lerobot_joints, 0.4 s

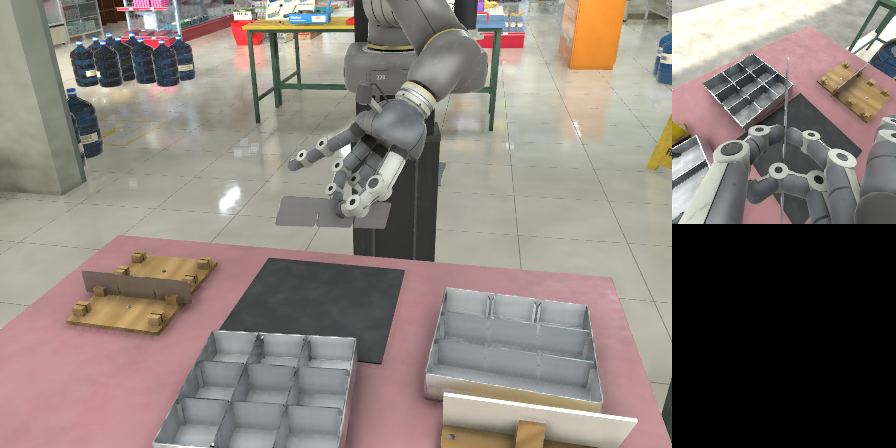R joints 34 44 49 135 93 -82 84, 546 -85 1002, 45 -57 -69, -78 -62 1, 0, tips 0 -10 175, 30 123 159, 0 11 174, -30 -25 119. Torso joints 868. Camera 1329 -22 1350, -89 -9 -44, -8 100 -4
{"j1.pos": 33.9, "j2.pos": 44.3, "j3.pos": 48.9, "j4.pos": 134.7, "j5.pos": 93.4, "j6.pos": -82.5, "j7.pos": 83.7, "grip.pos": 0, "thumb_x.pos": 0.0, "thumb_y.pos": -10.1, "thumb_z.pos": 175.1, "index_x.pos": 30.3, "index_y.pos": 123.0, "index_z.pos": 158.6, "middle_x.pos": 0.0, "middle_y.pos": 10.7, "middle_z.pos": 174.5, "ring_x.pos": -30.3, "ring_y.pos": -25.4, "ring_z.pos": 119.2, "t1.pos": 867.5}

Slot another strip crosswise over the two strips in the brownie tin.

{"j1.pos": 27.5, "j2.pos": 47.8, "j3.pos": 52.0, "j4.pos": 130.7, "j5.pos": 91.5, "j6.pos": -82.8, "j7.pos": 77.8, "grip.pos": 0, "thumb_x.pos": 0.0, "thumb_y.pos": -4.0, "thumb_z.pos": 172.3, "index_x.pos": 30.3, "index_y.pos": 124.4, "index_z.pos": 157.1, "middle_x.pos": 0.0, "middle_y.pos": 2.9, "middle_z.pos": 171.3, "ring_x.pos": -30.3, "ring_y.pos": -25.3, "ring_z.pos": 119.5, "t1.pos": 867.8}
